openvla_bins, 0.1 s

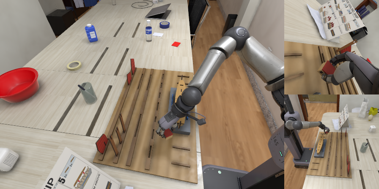R 106 167 656, 5 68 73, -92 32 -23, 28, tips 13 17 104, 20 57 105, 5 57 105, -8 36 47. Base. Camera 711, -5 -69 -73

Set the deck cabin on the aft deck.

132 119 129 129 142 142 41 128 128 128 128 128 128 128 128 128 128 128 128 128 128 128
